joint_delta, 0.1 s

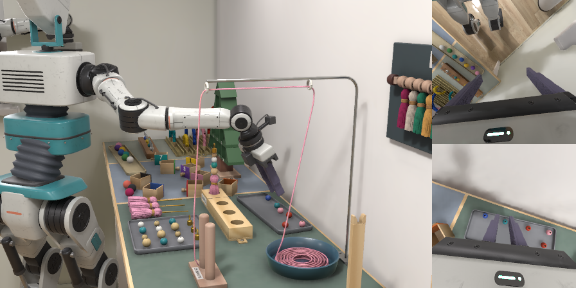R joints 108 139 -96 67 -90 66 -30, 16 -834 56, 36 -32 -88, -69 -72 -2, 27. L joints 126 40 -101 100 -61 98 -121, 420 180 289, 0 0 -100, 0 100 0, 128. Torso joints 334. Base. Camera -1427 -1182 548, 91 34 -23, 35 -94 0

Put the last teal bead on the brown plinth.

R510507487504489474504500 B500500500
